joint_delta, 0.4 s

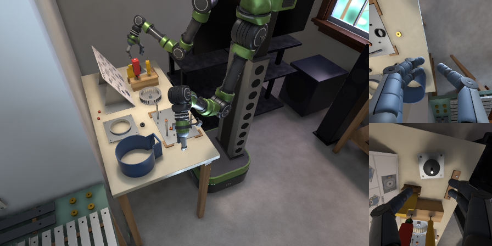R joints 49 18 102 37 -99 126, 454 -554 955, 0 1 -100, -95 -30 0, 71, tips 0 -45 146, 12 43 147, -12 43 147. L joints 19 15 120 -35 -107 -141, 483 419 1030, 0 0 -100, 23 97 0, 25, tips 0 22 146, 12 -20 147, -12 -20 147. Torso joints 644. Base. Camera 745 1065 1867, -27 -65 -71, -92 38 1

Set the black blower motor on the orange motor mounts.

R517494436490564460501t500500500i500500500m500500500 L500500500500500500501t500501500i500500500m500499500 B500500500
